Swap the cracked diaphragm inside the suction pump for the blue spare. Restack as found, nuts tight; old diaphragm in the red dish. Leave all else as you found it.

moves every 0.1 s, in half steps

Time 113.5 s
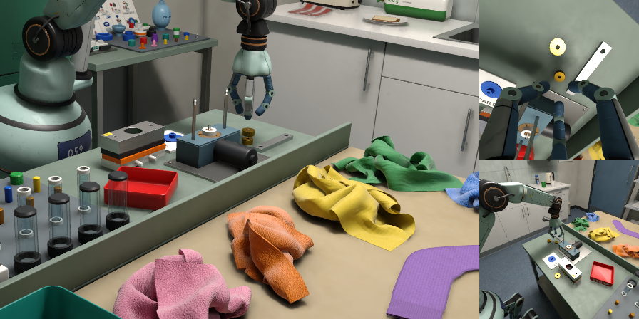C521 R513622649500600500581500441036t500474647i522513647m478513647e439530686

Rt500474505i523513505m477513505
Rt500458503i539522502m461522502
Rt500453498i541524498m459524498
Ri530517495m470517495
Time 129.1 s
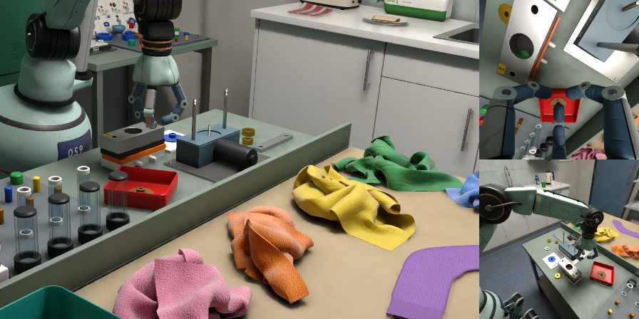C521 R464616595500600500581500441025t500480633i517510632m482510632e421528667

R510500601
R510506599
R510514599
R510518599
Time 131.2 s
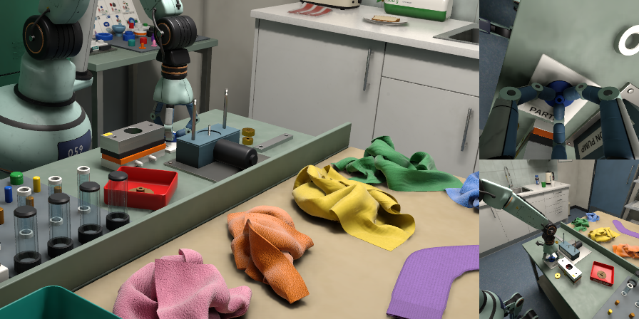C521 R468640644500600500581500441015t500485633i513508633m486508633e421518687

Rt500502500i499500500m505497500
Rt500501499i498499498m502499498
Rt500503496i495497495m505498495
Ri494496495
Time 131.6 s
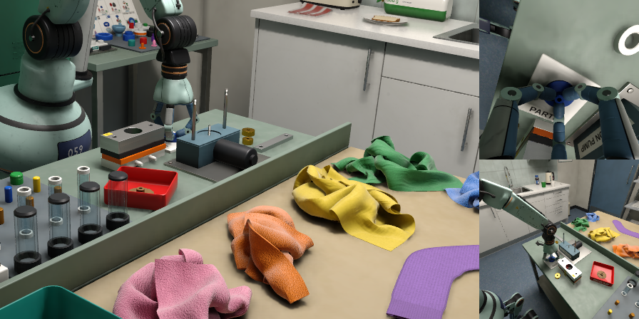C521 R468640644500600500581500441013t500486633i513507633m488507633e421518687

Rt500502498i496498497m503498497
hold
R500488500
R501464497i497498498
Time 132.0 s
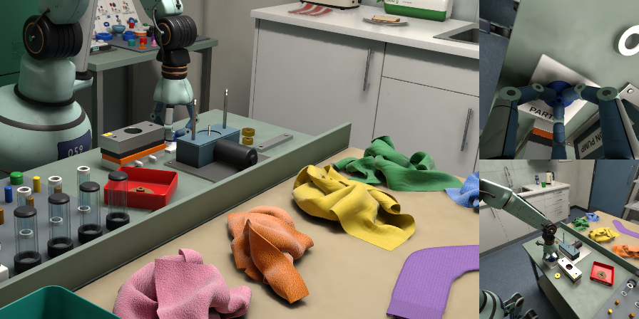C521 R468640644500600500581500441012t500486632i512507632m487507632e421518687

R507440491
R516422481
R527412470
R535414461
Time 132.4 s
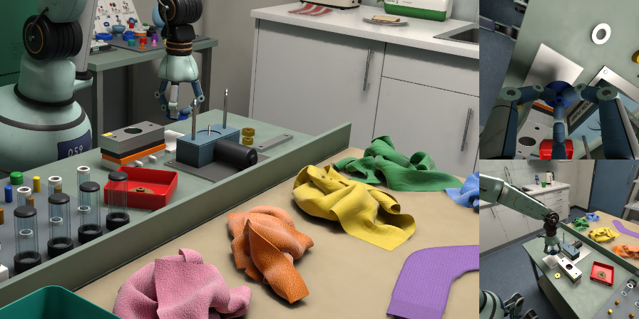C521 R472623640500600500581500441012t500486632i512507632m487507632e417515690

R542422452i496498498m504498498
R550430445i495498497
R552448440t500503498m505498497
R554474439i495497497
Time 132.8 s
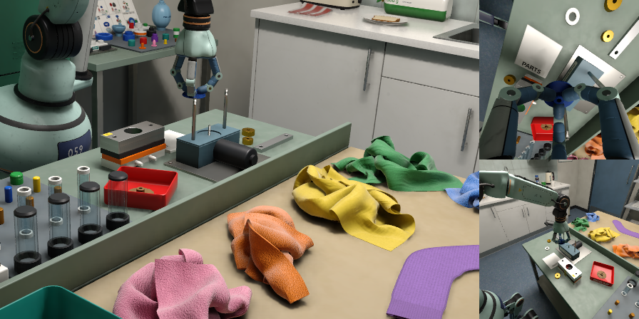C521 R482608629500600500581500442012t500486632i512507632m487507632e421519685

R546510446
R536548459t500503499
R524566474
R511558489
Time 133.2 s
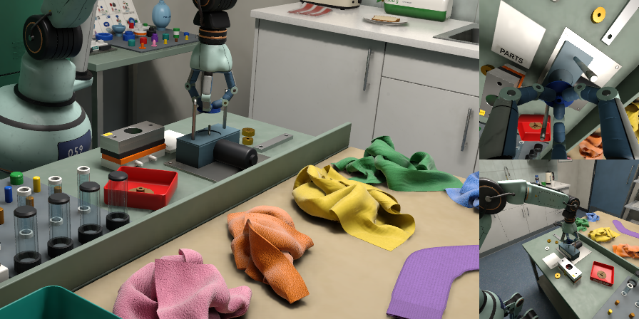C521 R490616619500600500581500441012t500486632i512507632m488507632e430528676

R503540497
R500518500
hold
hold
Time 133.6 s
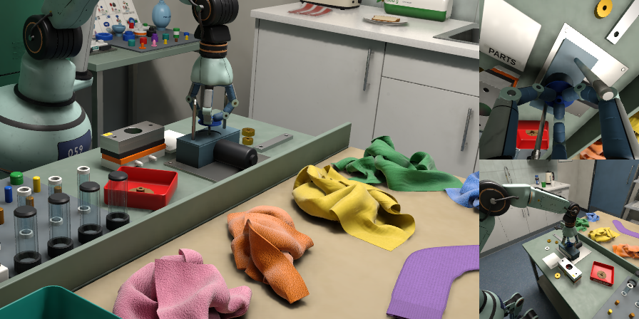C521 R491621619500600500581500441012t500486632i512507632m488507632e431529675

hold
R501500502
R499504503
R499506503
R500508500
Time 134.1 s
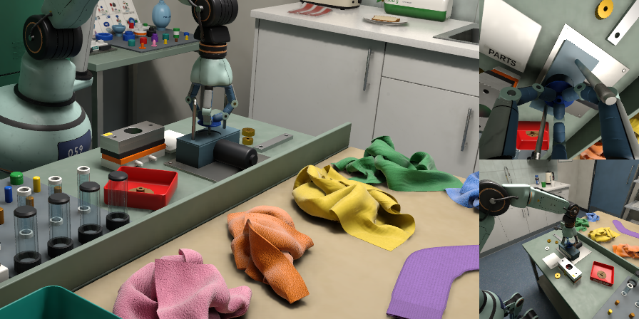C521 R491622620500600500581500441012t500486632i512507632m488507632e431529676

R502510499
R500512500
R500512500
R500512500
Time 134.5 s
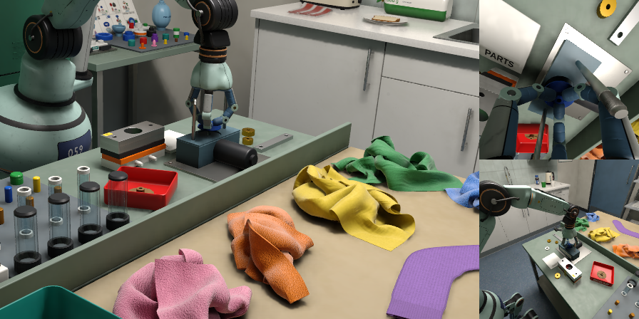C521 R491624620500600500581500441012t500486632i512507632m488507632e431530675

R500510500t500503498i495498497m504497497
R500510500
R500512500
R500512500
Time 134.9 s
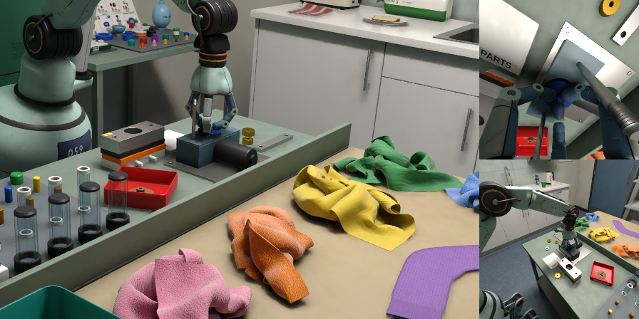C521 R491627619500600500581500441012t500486632i512507632m487506632e432530675

R500510500
R500510500
hold
hold
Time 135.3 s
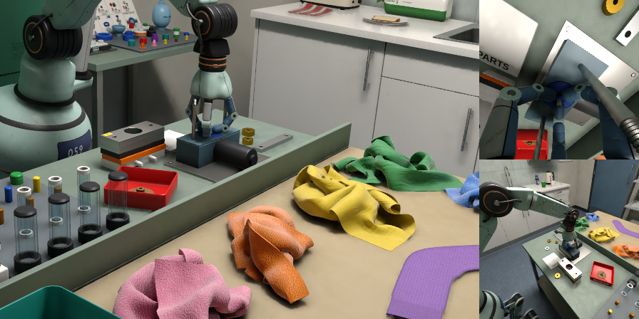C521 R491629620500600500581500441012t500486632i512507632m487506632e432531674

R500500500
hold
Rt500502499i497498498m503498498
Rt500501499i499499499m501499499
Rt500499500i501501500m499501500
Rt500497500i503502500m497502500
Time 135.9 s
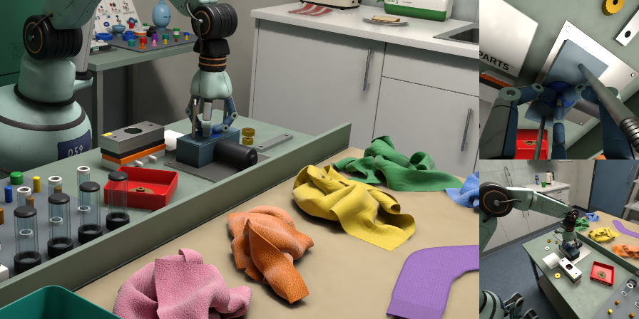C521 R491629620500600500581500441013t500486632i512507632m487507632e432531674

R500496500t500499500i501500500m499500500
R500478500t500497500i502501500m498501500
R500454500t500490500i509505500m492505500
R500428504t500488500i511506500m490507500
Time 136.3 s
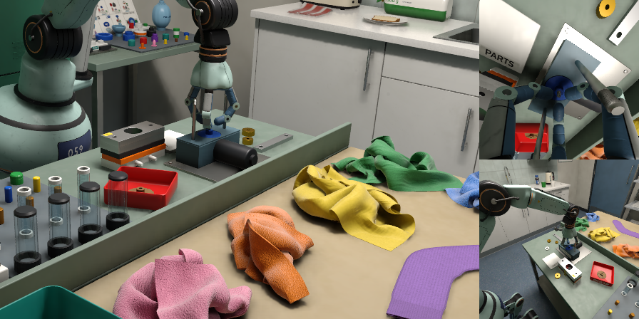C521 R491623620500600500581500441021t500481632i516509632m484508632e431529675

R500408506t500490501
R499400515i505503501
R499404526
R501428542
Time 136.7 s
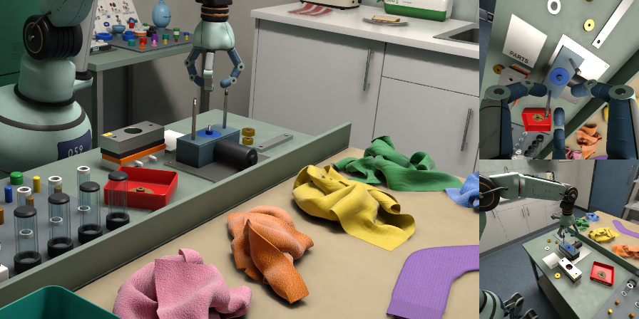C521 R491603623500600500581499441041t500471633i524514633m475514632e427524680

R502462557
R503508570
R503544576
R503568576
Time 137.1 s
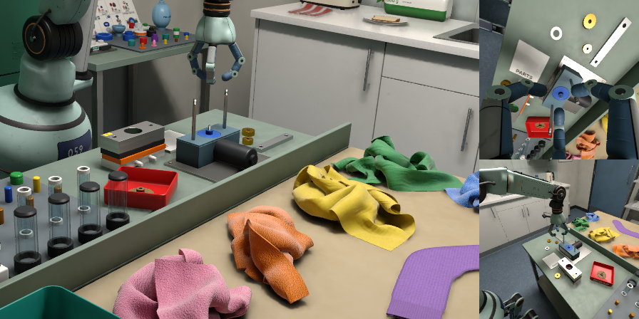C521 R491605639500600499581500442041t500471633i525514633m475514632e423519688

R502578568
R502586561
R502588557
R502590555
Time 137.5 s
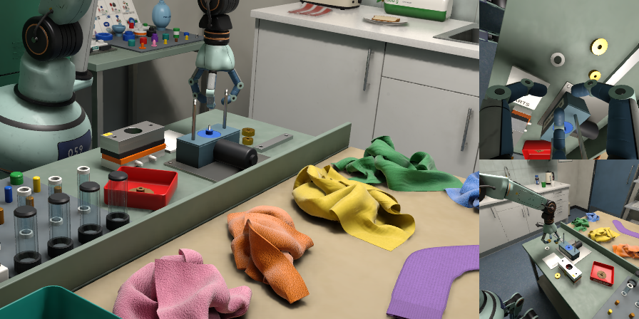C521 R491623653500600499581500441041t500471633i525514633m475514632e425519691

R503588552
R500574540
R499552526
R501528515502498499500
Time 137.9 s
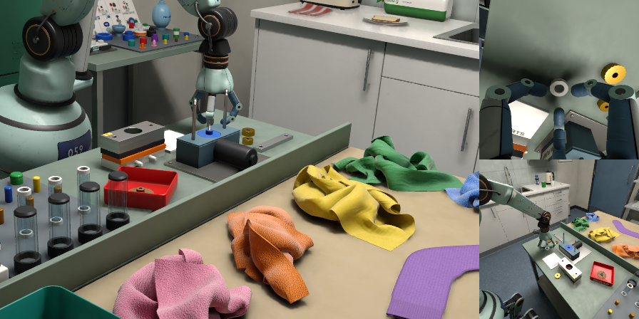C521 R491638661500600500581500442041t500471633i525514633m475514632e429521691

hold
R500500500
hold
hold
hold
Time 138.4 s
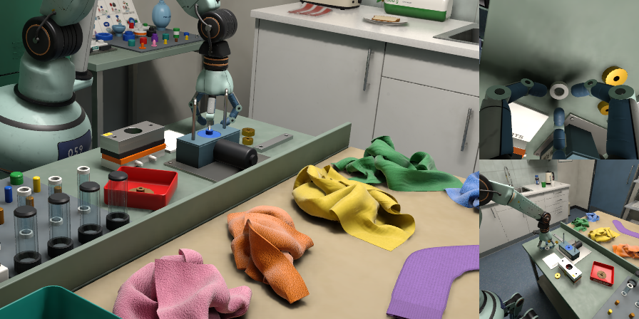C521 R492638661500600500582500442041t500471633i525514633m475514632e430522691

R499516498
R499528498t500508500i495497500m505497501
R499526498t500512500i490494500m510494501
R500516500t500505499i495497499m505497500
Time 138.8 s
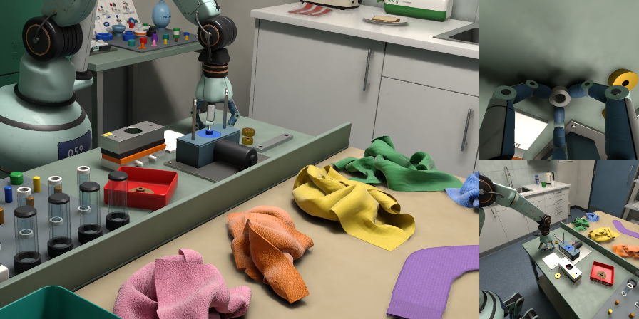C521 R491643661500600500582500442028t500479633i520511633m480511633e432523690

Rt500501498i497498498m502499498
Rt500502497i495497496m504498496
hold
Rt500504499
Rm505497498
hold
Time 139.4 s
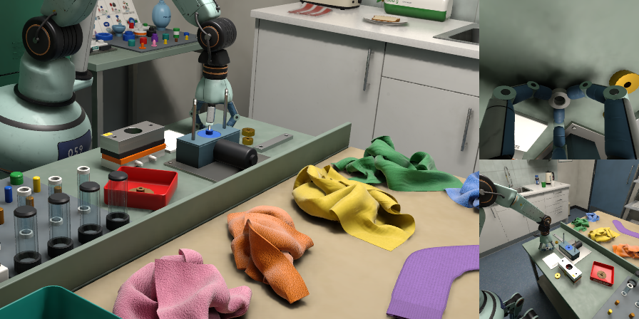C521 R491643661500600500582500442027t500479632i519510632m481511632e432524690

R499496498
R498472494i495498498
R500444487
R498420473
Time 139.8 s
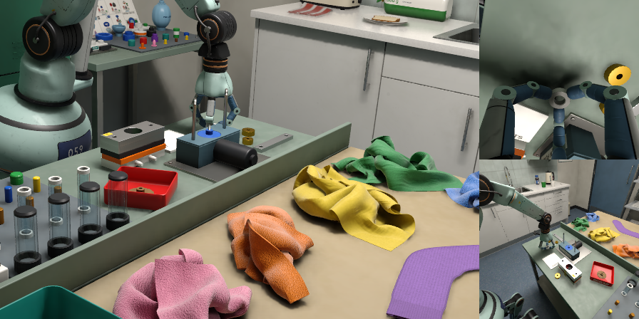C521 R491637659500600500582500442027t500479632i519511632m481511632e429521691

R499410458
R499404447
R499406441
R499412434498502501500
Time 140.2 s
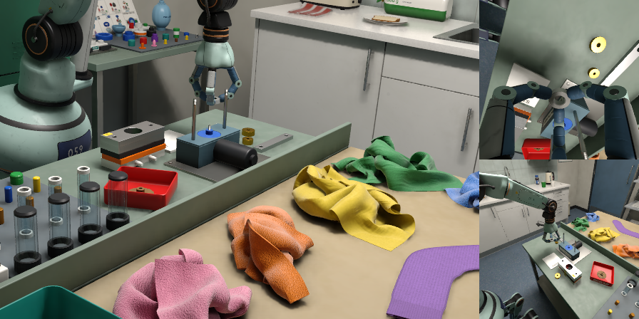C521 R491619650500600500582500442027t500479632i519511632m481511632e424518691

R497418429
R497428420
R498446415
R498486422
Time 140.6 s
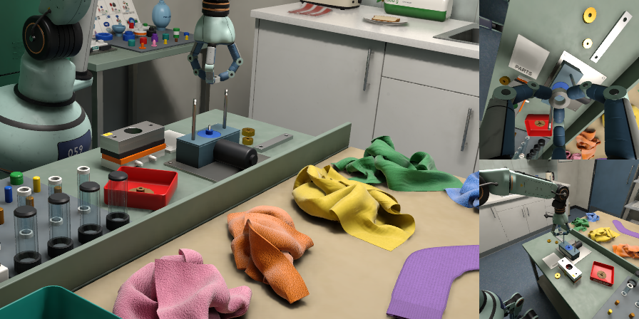C521 R491601631500600500581500441027t500479632i519511632m481511632e424520685

R499528434
R501568452
R501590470
R499584485
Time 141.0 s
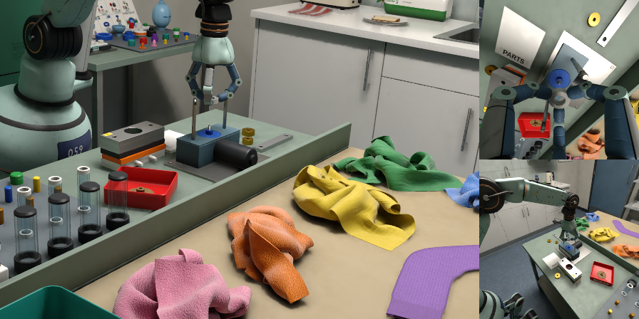C521 R491613620500600500581500442027t500479632i519511632m481511632e429527677

R500562494
R500530500
hold
R500500500
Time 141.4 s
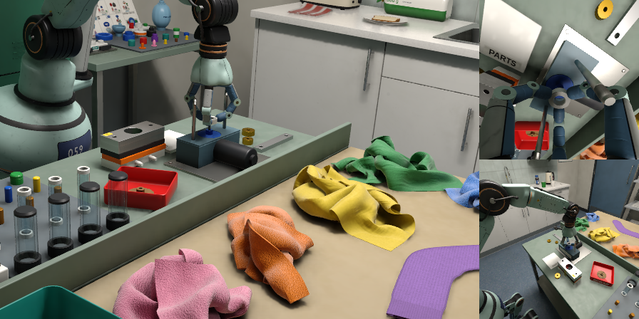C521 R491621620500600500581500441027t500479632i519511632m481511632e431529676

R500500500
hold
R500500500
R500502500
R500506500
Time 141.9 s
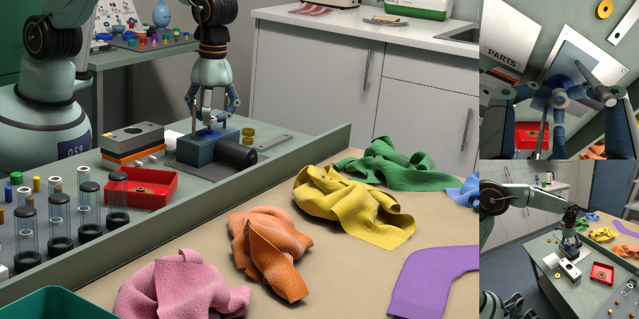C521 R491622620500600500581500441027t500479632i519511632m481511632e431529676

R500510500
R500510500
R500510500
R500510500
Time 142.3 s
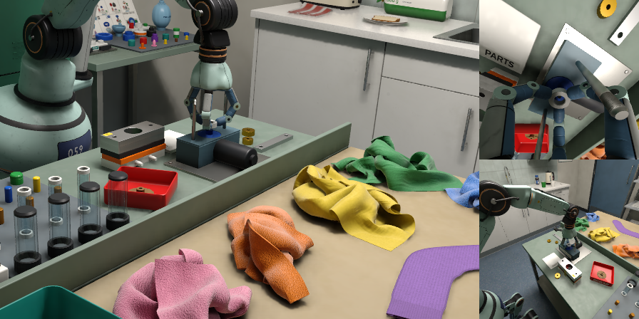C521 R491624620500600500581500441027t500479632i519511632m481511632e431529675

R500510500
R500510500
R500510500
R500510500
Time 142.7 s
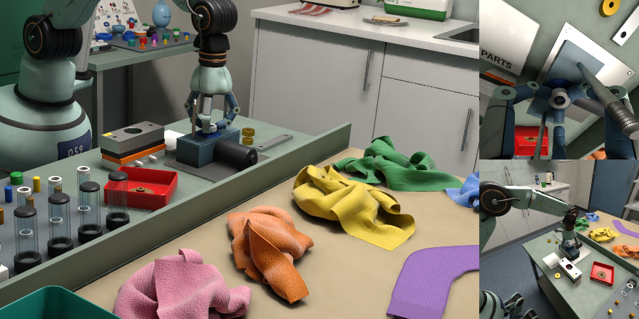C521 R491626620500600500581500441027t500479632i519511632m481511632e432530675

R500510500
R500510500
R500508500
R500504500
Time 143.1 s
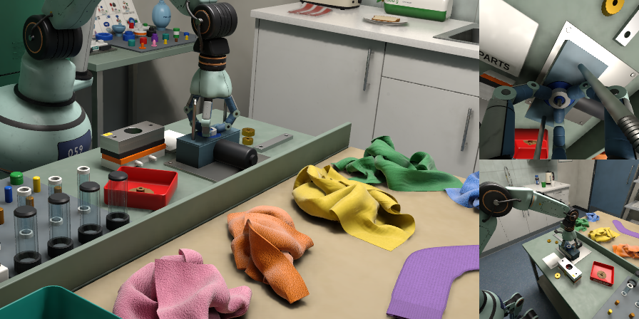C521 R491628620500600500581500441027t500479632i519511632m481511632e432530675

hold
hold
Rt500502499i498498499m502498499
Rt500500499i499500500m501500500
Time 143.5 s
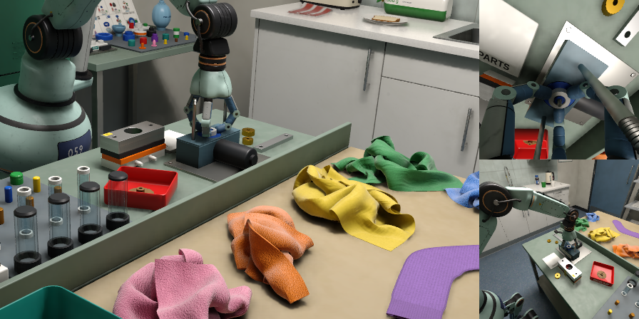C521 R491628620500600500581500441027t500479632i519511632m480511632e432530674

Rt500498500i502501500m498501500
R500498500t500496500i504502500m496502500
R500486500t500493501i505503500m495503500
R500474500
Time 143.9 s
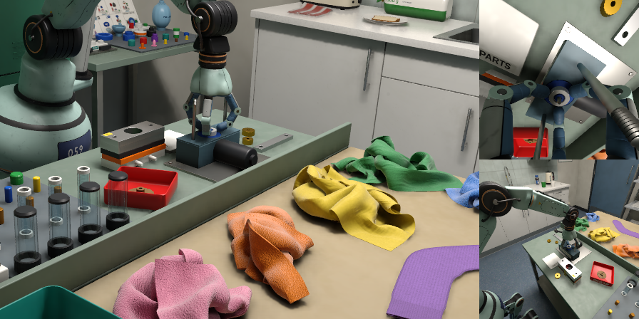C521 R491626620500600500581500441037t500474632i523513632m476513632e432530675

R500468500
R500470500
R500482500
R500494500
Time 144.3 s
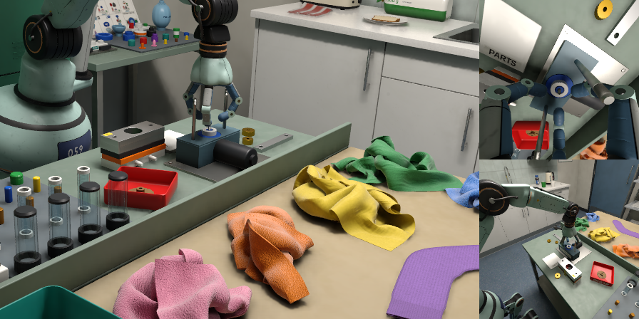C521 R491621620500600500581500441041t500471633i525514632m475514632e431529676

hold
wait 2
Rt500494506i506504506m495503506
Rt500479513i520512514m481511514
Rt500459515i532518515m469518515
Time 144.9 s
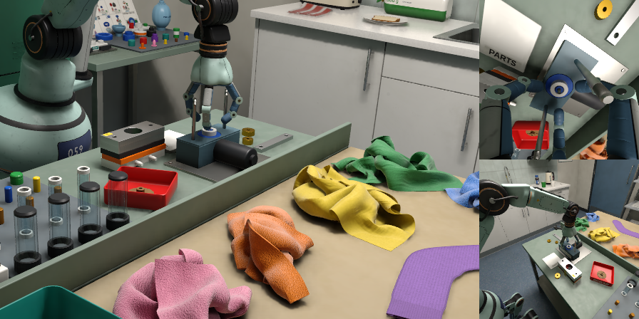C521 R491621620500600500581500441066t500459642i536521642m464520642e431529676

Rt500457508i536521509m464521509
Rt500468501i529517501m471517501
Rt500483498
Rm492505498
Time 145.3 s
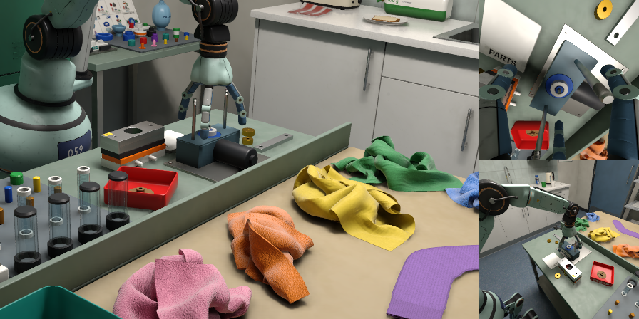C521 R491621620500600500581500441142t500421647i568539647m432539647e431529676

hold
hold
R512488515t500506500i495497500m506497500
R525478533503500501500t500513500i489494500m511494500
R539472552i490494500m510494500
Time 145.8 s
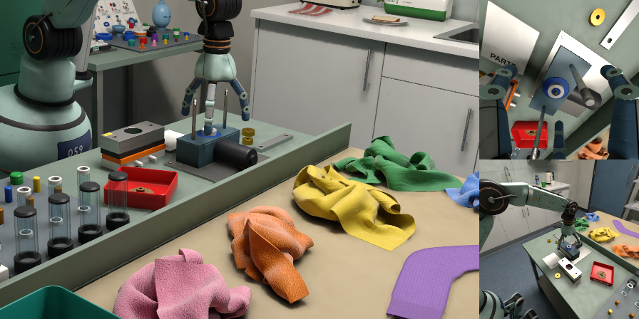C521 R493619623500600500581500441136t500424647i565538647m435538647e431528677

R549474563t500509500i490494500m510494500
R555482571t500506500i490494500m510494500
R555496573t500505500i490494500m510494500
R553518568t500505500i490494500m510494500
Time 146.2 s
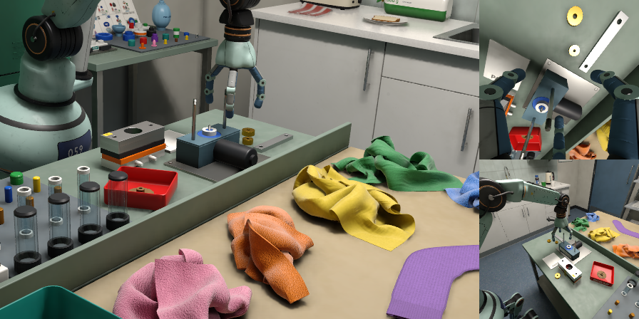C521 R504615638499600500581501441109t500434647i553530647m447531647e435528683

R549540561t500507500i490494500m510494500
R537564546t500508500i490494500m510494500
R522576530t500508500i490494500m510494500
R510566515t500509500i490494500m510494500
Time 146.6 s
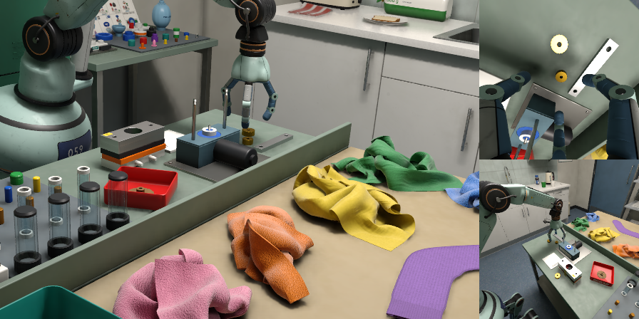C521 R512627648499600500581501441086t500443647i541524647m458524647e441532685

R505548507t500509500i490494500m510494500
R501524502t500509500i489494500m511494500
R500508500t500510500i489494500m511494500
Rt500512500i490494500m511494500
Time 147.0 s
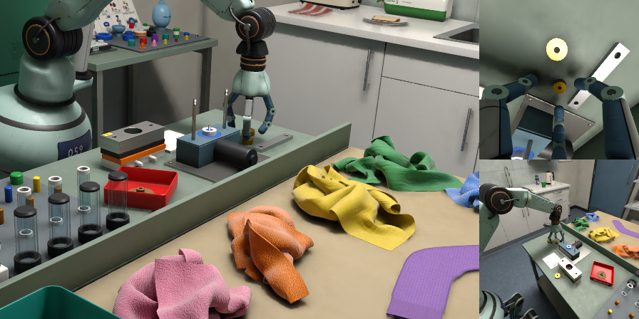C521 R513634649499600501581501441060t500454647i529517647m470517647e443534684

Rt500513500i495497500m505497500
Rt500513500i496498500m504497500
Rt500507499i498499499m502499499
Rt500504498i493496498m507496498
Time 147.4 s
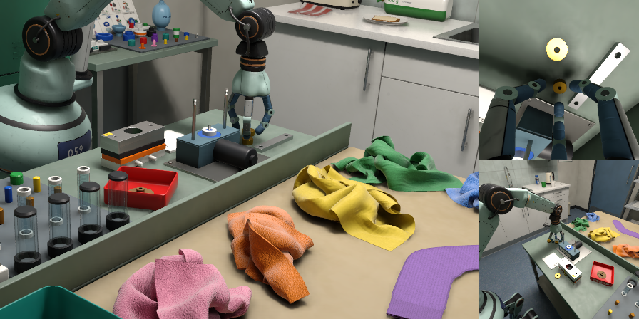C521 R513634649499600501581501441042t500468647i524514647m476514647e443534684

Rt500505500i499499500m501500500
R500502500t500504499i497498499m503498499
R501516497t500507499i495497498m505497498
R501528497t500508500i497498500m503498500
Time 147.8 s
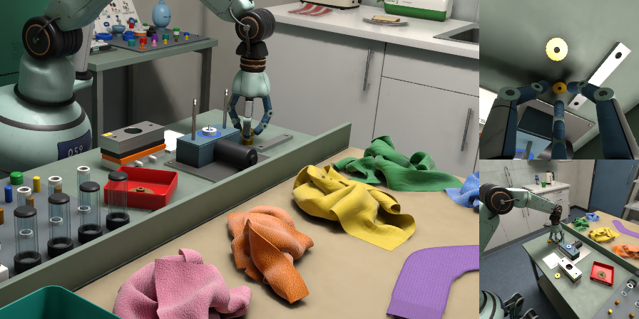C521 R513635649499600501581501441031t500474646i519511645m481511645e443535684

R502526499499500498500t500510501i498499501m502499501
R500514500t500508501i499500502m501500502
R498506501t500499500i502501501m503499501
Rm504498500
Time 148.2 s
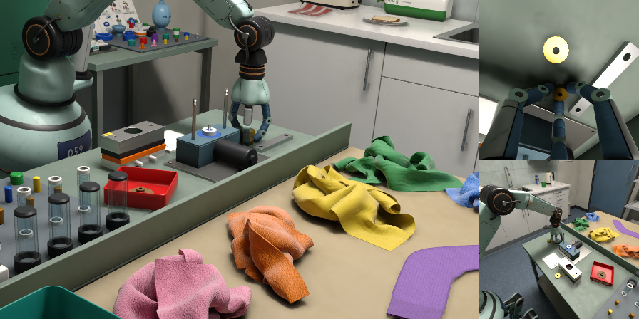C521 R513639649500600500581500441024t500482647i518511647m483510647e444536683

Rt500503499i497498499m502499499
Rt500508498i492495497m505497497
Rt500512497i488493495m509495495
Rt500508497i491495496m507495496
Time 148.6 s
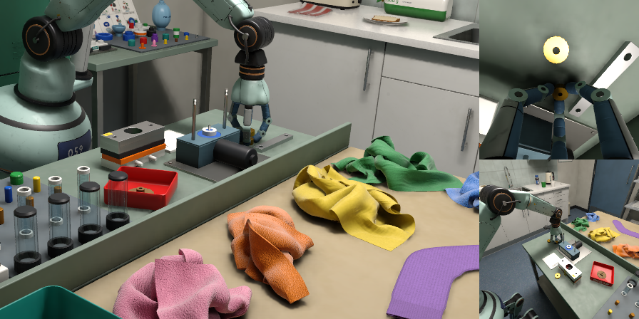C521 R513639649500600500581500441021t500483647i518510647m485509646e444536683

R500496500
R500476500i491494496
R499452498
R497428497
